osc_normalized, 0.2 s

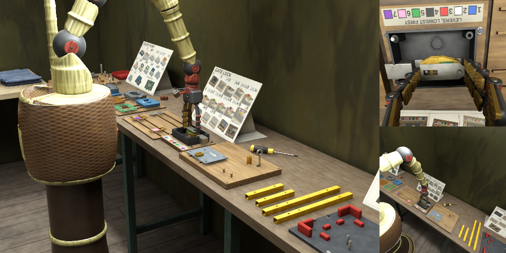R 553 48 63, 0 0 -100, -25 97 0, 78. Base. Camera -19 -1983 801, 25 91 -33, 96 -27 -1

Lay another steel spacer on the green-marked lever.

[0.001, 0.001, -0.030, 0.000, 0.000, 0.000, -0.02, 0.000, 0.000, 0.000]
